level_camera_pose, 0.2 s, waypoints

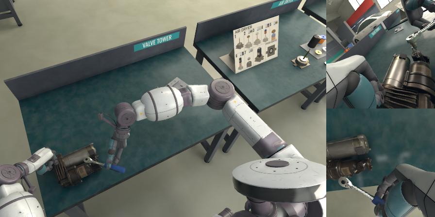R -189 984 385, -25 36 -90, 7 93 35, 12, tips 22 42 152, 33 74 154, 10 75 154. L -462 1038 409, 6 98 19, -35 20 -92, 0, tips 30 -55 100, 25 -63 154, 8 -54 93. Base. Camera 1134, 4 81 58, 100 -5 0
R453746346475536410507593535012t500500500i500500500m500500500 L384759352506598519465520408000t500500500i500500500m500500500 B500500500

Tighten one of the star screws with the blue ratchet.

R451746343461535415514594533000t503541480i497479492m498481491 L384764353506598517465518408000i498492501
